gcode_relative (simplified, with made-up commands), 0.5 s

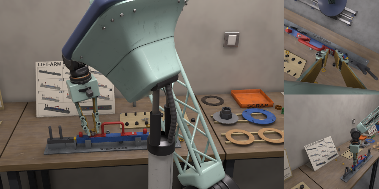R 731 51 93, -6 -10 -99, 16 98 -11, 27. Base. Camera -490 549 869, 77 -48 -42, -53 -85 0

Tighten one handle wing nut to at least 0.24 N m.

G91 G1 X-1.2 Y-2.2 Z-0.2 A6.1 B-3.3 C-35.8 S8.7
